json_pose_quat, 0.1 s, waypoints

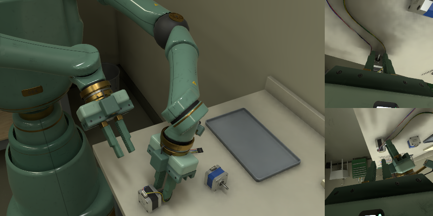R 564 136 119, 75 13 -65, -17 99 0, 17. L 632 196 28, 4 -24 -97, 99 17 0, 22. Camera 1064 -27 661, -69 35 -63, 45 89 1
{"right": {"position": [0.564, 0.136, 0.119], "rotation": [0.418, -0.078, 0.904, 0.034], "gripper": 0.017}, "left": {"position": [0.632, 0.196, 0.028], "rotation": [0.093, 0.641, 0.758, -0.079], "gripper": 0.022}}

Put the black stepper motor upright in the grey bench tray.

{"left": {"position": [0.633, 0.194, 0.014], "rotation": [0.093, 0.637, 0.761, -0.079]}}
